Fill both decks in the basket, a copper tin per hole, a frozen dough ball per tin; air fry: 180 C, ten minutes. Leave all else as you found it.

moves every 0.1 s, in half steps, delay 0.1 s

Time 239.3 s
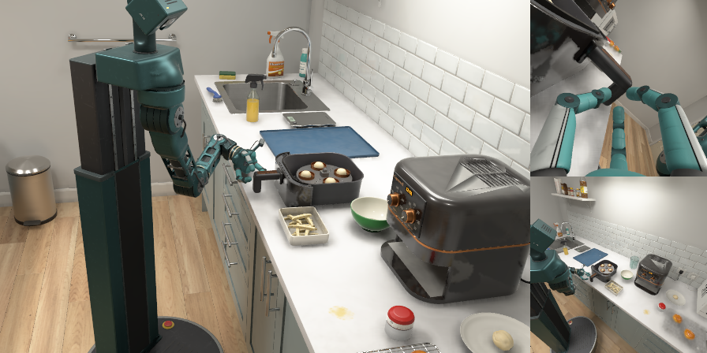C526 R499703673531500405409472471026t500479652i519511652m482511653e445708661

Ri511506500m490506500
Ri512507501m488507501
Ri512507501m487507501
Ri513508501m487508501
Ri513508500m487508500
Ri513507499m487508499
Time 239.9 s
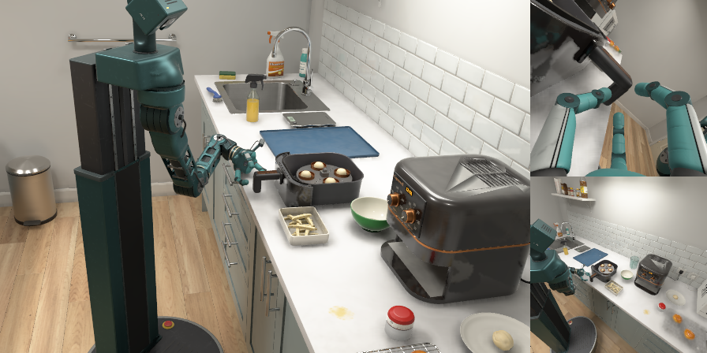C526 R499703673531500405409472471047t500479652i532519653m468519654e445708661

Ri510506499m488507499
hold
hold
hold
hold
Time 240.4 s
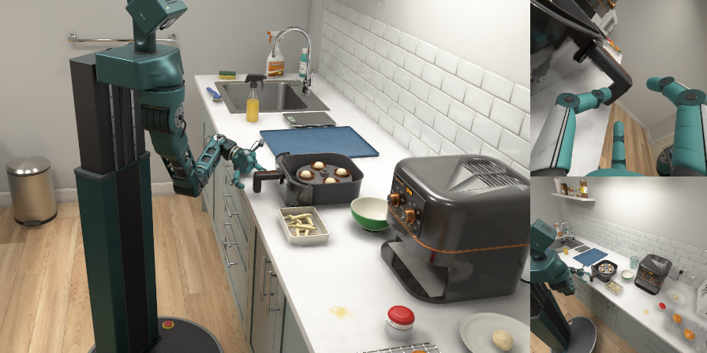C526 R499703673531500405409472471070t500479652i546527653m452528653e445708661

R507502483500496500500
R516502467500492500500
R521500457500490500500
R519500458500492500500
R519500456
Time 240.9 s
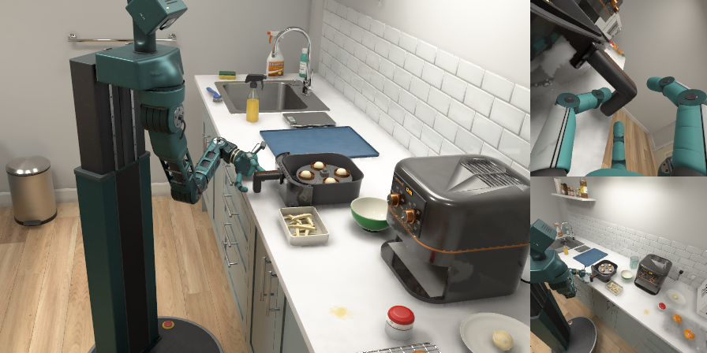C526 R503703665536501407410472465070t500479652i547527653m452528653e444712652

R518500452498498501500
R517502450
R517500450499498498500
R516500454501498497500
R514500459501498497500
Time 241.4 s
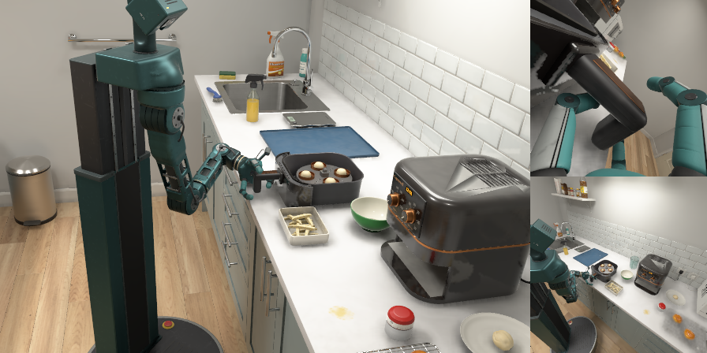C526 R508703652538500407411473464070t500479652i547527653m452528653e442715642

R513500468501496496500
R513498475502496493500
R512498479504496492500
R511498482504494492500
R508498487503494491500
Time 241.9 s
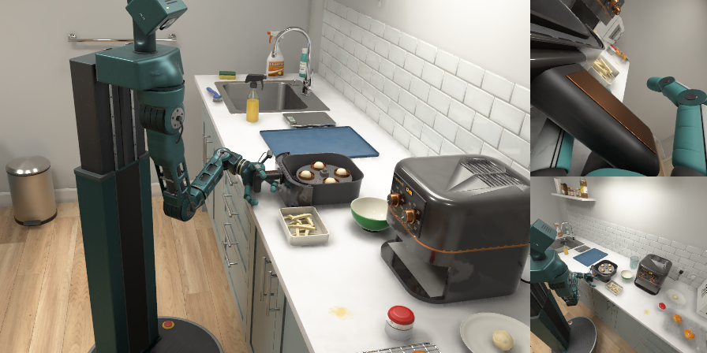C526 R511703646540500409411478460070t500479652i547527653m452528653e441717637

R508498491505494490500
R505500496504496492500
Rm499501499
R504502499m498501499
Rm497502499
